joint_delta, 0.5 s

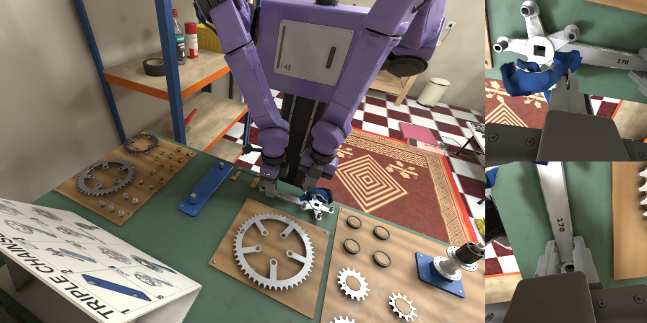R joints 115 -10 36 109 -70 -26 13, 343 10 10, 0 14 -99, 100 4 0, 21. L joints 135 -13 20 133 -85 -6 113, 304 114 46, 0 0 -100, 2 -100 0, 3. Torso joints 816. Base. Camera 840 99 546, -70 -28 -65, -43 90 8

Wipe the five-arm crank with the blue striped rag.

R500503500502499501498479 L475551503479562448426502 B500500500
